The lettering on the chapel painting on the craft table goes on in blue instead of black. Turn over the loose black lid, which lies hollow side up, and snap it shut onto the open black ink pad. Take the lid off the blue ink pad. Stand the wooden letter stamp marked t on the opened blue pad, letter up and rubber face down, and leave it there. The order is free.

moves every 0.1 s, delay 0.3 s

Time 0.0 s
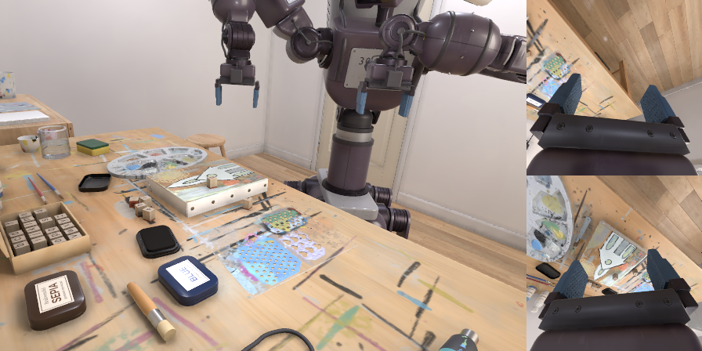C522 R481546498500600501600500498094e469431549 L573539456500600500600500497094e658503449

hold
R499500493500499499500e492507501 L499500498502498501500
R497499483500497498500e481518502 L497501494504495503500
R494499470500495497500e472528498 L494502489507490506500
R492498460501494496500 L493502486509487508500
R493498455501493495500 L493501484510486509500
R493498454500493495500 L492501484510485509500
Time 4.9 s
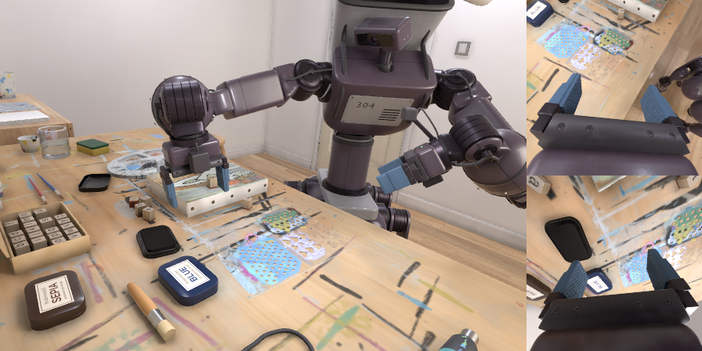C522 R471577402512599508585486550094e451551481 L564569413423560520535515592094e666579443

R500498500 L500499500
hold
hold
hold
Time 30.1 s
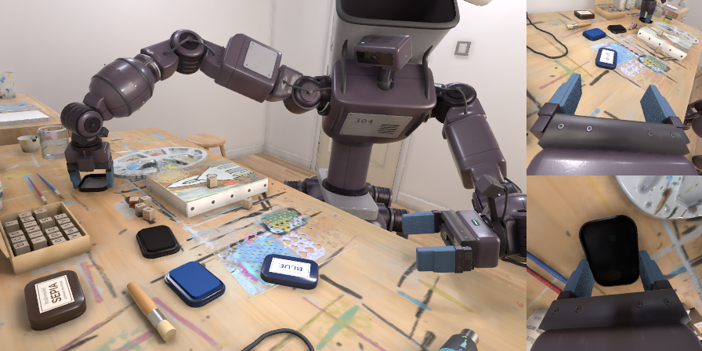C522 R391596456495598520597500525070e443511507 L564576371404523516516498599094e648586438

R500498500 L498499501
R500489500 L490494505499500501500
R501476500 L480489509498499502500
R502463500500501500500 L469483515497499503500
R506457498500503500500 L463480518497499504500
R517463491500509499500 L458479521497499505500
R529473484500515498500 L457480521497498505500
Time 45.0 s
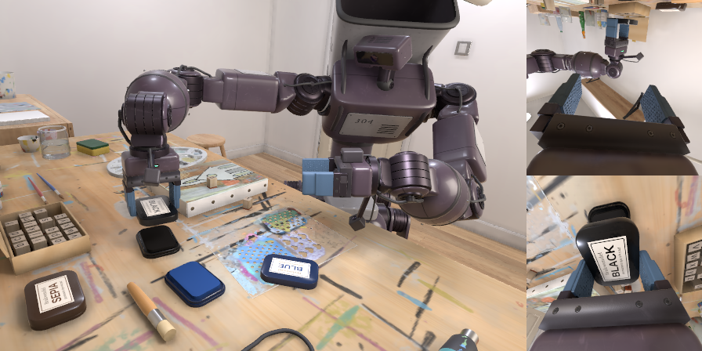C522 R449583398500600500413500450070e445534485 L520558394401510510489490401094e625586441

R501520499
R501512499
R500505500
hold
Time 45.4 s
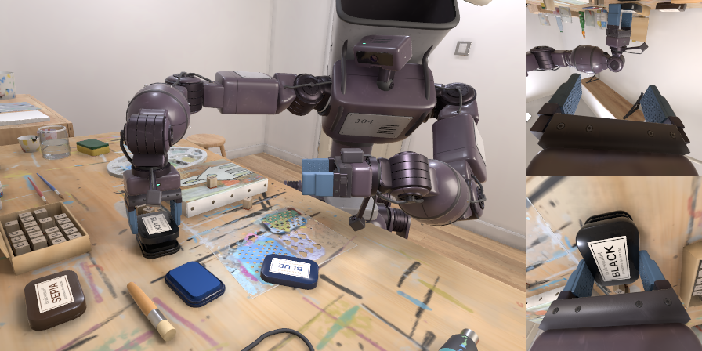C522 R450593397499600501413500450070e446539483 L520558393401510510489490401094e625586441

hold
hold
R500501500
R500502500
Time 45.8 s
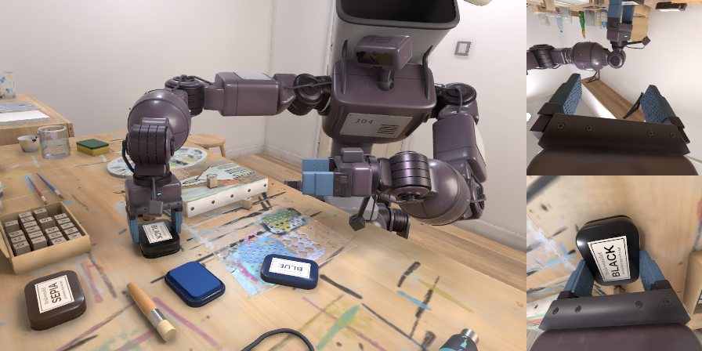C522 R450595397499600500414500450070e446539483 L520558393401510510489490401094e625586441

R500504499500499499500
R500505499
R500506500
R500505500
R500507500
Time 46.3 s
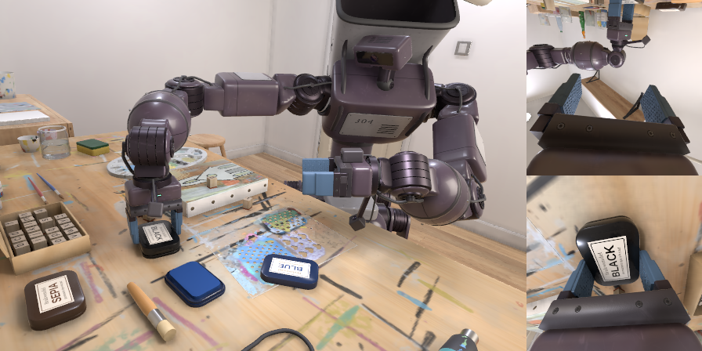C522 R450596397500600500414500449070e446540483 L520558393401510510489490401094e625586441

R500509500
R500510500
R500511500
R500512500500500500500
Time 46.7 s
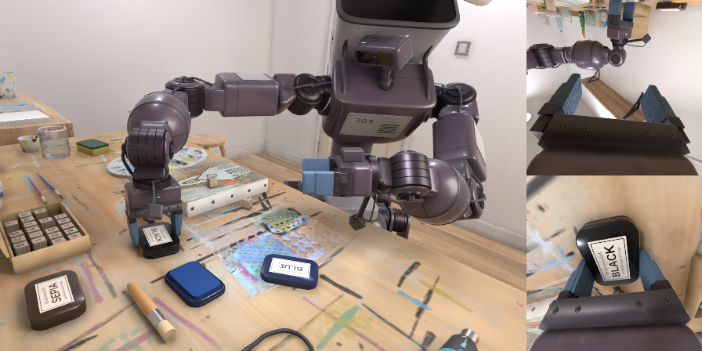C522 R450596397500600500414500449070e446540483 L520558394401510510489490401094e625586442

R499502499 L499501499
R500502500
hold
hold
R500502500
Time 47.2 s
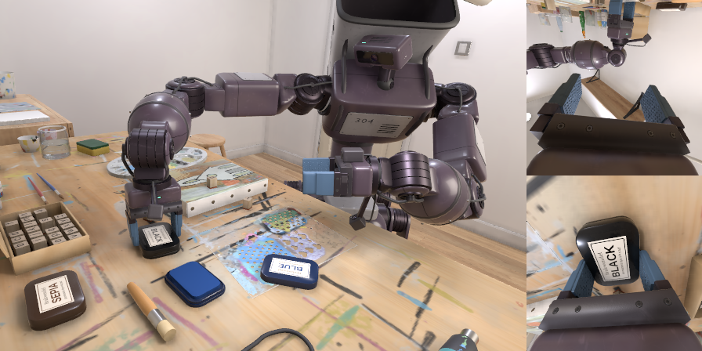C522 R450596397500600501414500449070e446541483 L520559393401510510489490401094e625587442

hold
R500500500
hold
hold
hold
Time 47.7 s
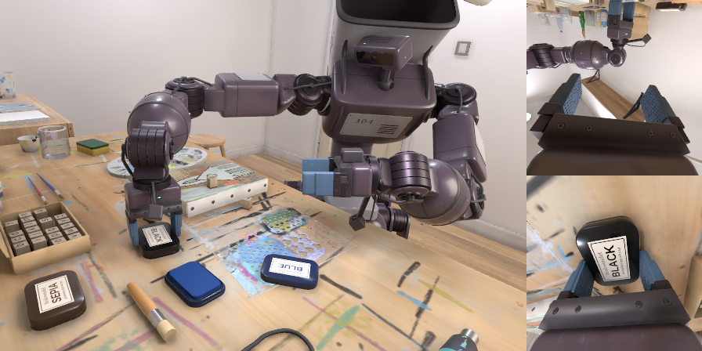C522 R450596397500600500414500449070e446540483 L520558394401510510489490401094e625586441

R500501500500500500514
hold
L500501500
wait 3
R500499500
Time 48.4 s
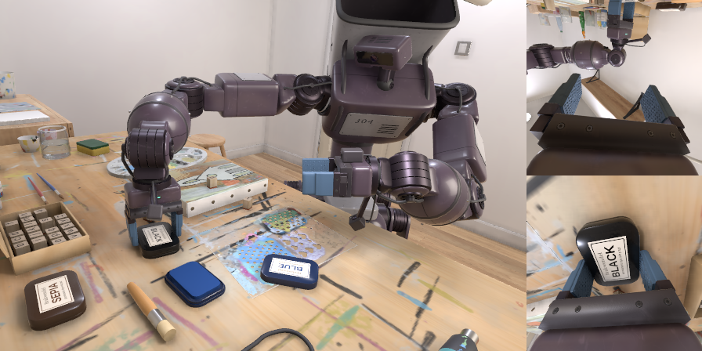C522 R450596397500600500414500449084e446540483 L520558394401510510489490401094e625586442

R500493500
R500484500
R501472501
R503463503500499500461
R513469512499494500500
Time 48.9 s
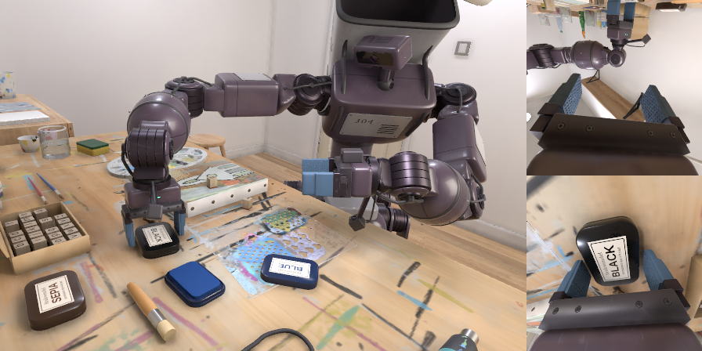C522 R450594397500600500414500449084e446539483 L520558393401510510489490401094e625586442

R526483524499488499500
R536497534499484499500
R539500536499483499500
R540502536499482498500
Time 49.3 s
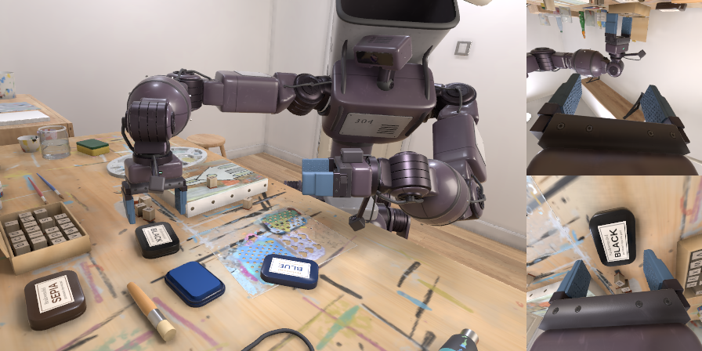C522 R453583400500600499417499445074e444532488 L520558394401510510489490401094e625586442

R540501536499482498500
R540501536499482498500
R540499536499482498500
R540499536499483497500
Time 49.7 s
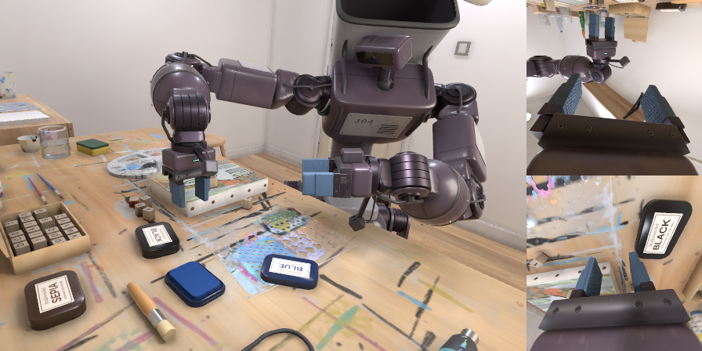C522 R470582416502600498434499425045e442521498 L520558394401510510489490401094e625586442

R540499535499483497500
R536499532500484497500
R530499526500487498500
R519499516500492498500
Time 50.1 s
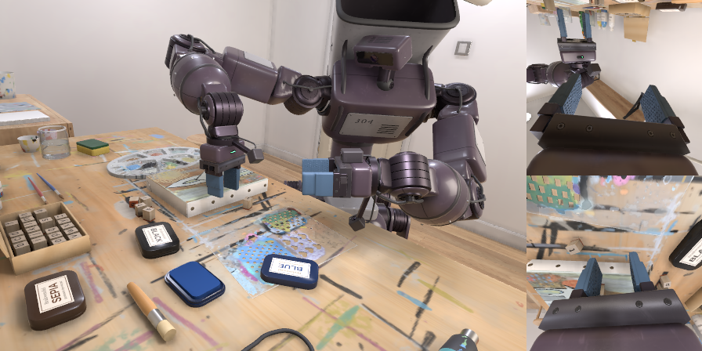C522 R484582428505600497451499413045e444510504 L520558394401510510489490401094e625586442

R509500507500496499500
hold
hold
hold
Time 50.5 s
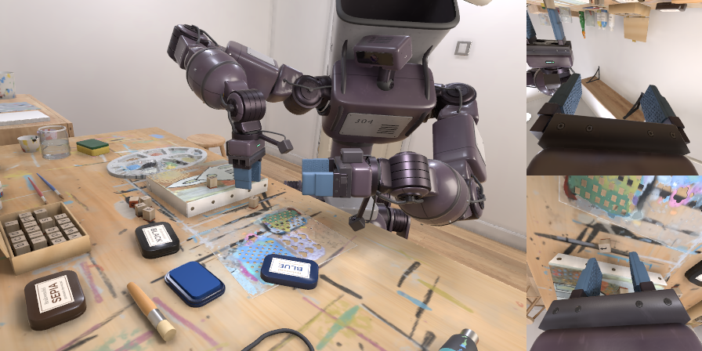C522 R495581437508600497466500406045e444507506 L520558394401510510489490401094e625586442

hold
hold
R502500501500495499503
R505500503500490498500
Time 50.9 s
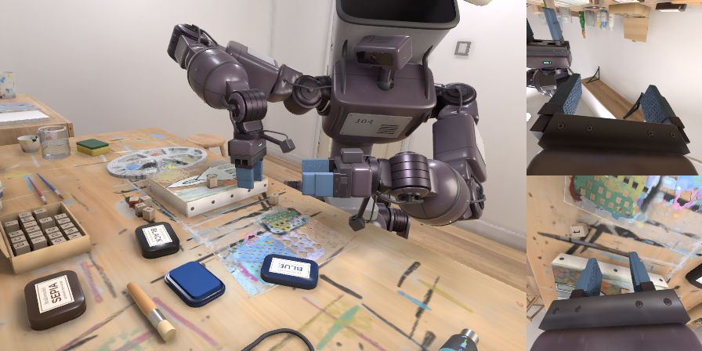C522 R495581437508600497466500406045e444507506 L520558394401510510489490401094e625586442

R508500505501485497500
R510500505502482496500
R511500505502480496500
R511500506501480496500
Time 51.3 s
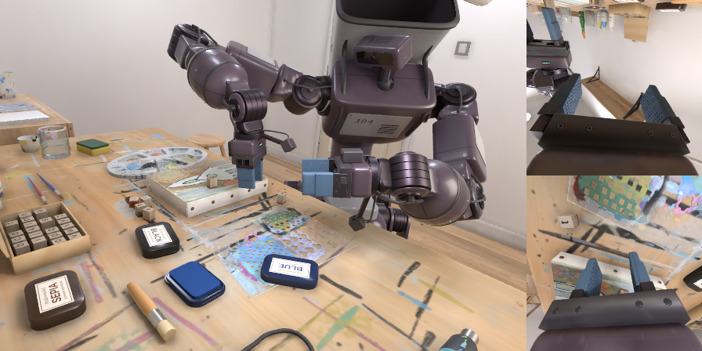C522 R497581438510599499477501403048e444507506 L520558394401510510489490401094e625586442

R511500506501480496500
R511500506502480496500
R511500506502480496500
R511500506502480496500
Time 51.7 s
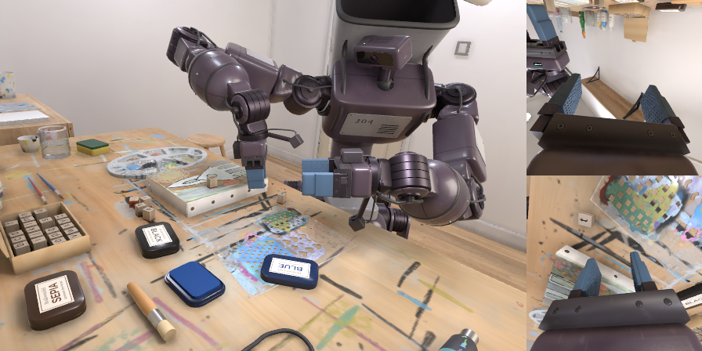C522 R501581441515599504505504400048e444509504 L520558394401510510489490401094e625586442

R511499506501480496500
R510500506501480496500
R510501506502480497500
R510500506502480497500
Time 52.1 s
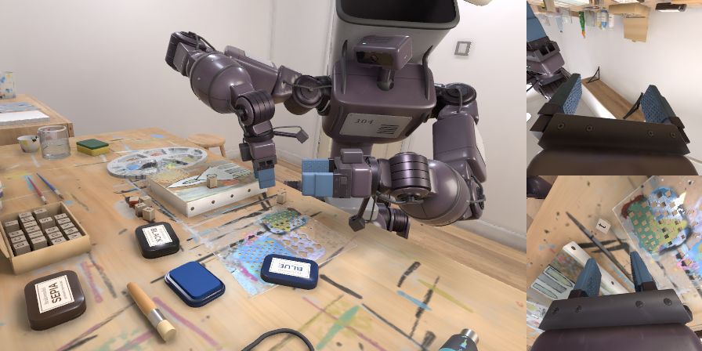C522 R505581443518598511530505405048e443513502 L520558394401510510489490401094e625586442

R510500506502480496500
R510500507502480496500
R510500507502480496500
R510500506501480496500e501513489
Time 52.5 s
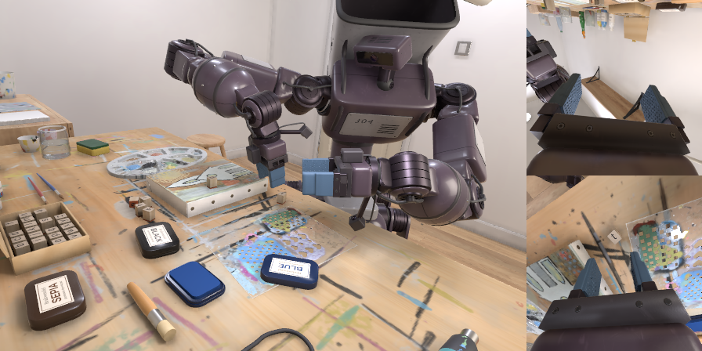C522 R509581445519596518555505417048e442519499 L520558393401510510489490401094e625586442

R510500505501480496500e501511489
R510501506501481496500
R509508506502483497500
R506515504502486497500
